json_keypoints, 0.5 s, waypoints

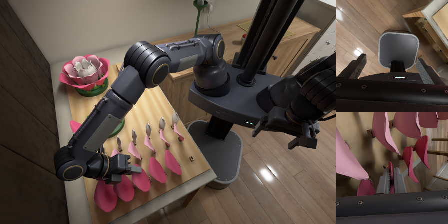R 537 -283 91, -37 52 -77, -41 65 64, 8. L 302 101 203, 0 0 -100, 0 -100 0, 100. Base. Camera 666 -121 684, -55 -22 -80, -39 92 2
{"right": {"points": [581.9, -345.1, 183.3, 542.9, -291.5, 82.4, 531.7, -273.6, 100.0]}, "left": {"points": [302.4, 100.7, 322.9, 301.9, 40.9, 202.8, 301.8, 160.9, 203.0]}, "base": [0.0, 0.0, 0.000]}

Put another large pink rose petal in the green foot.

{"right": {"points": [589.9, -356.9, 267.0, 547.6, -316.2, 161.4, 531.5, -300.9, 177.4]}, "left": {"points": [302.1, 100.7, 323.0, 301.7, 40.9, 203.0, 301.6, 160.9, 203.1]}, "base": [0.0, -0.1, 0.000]}
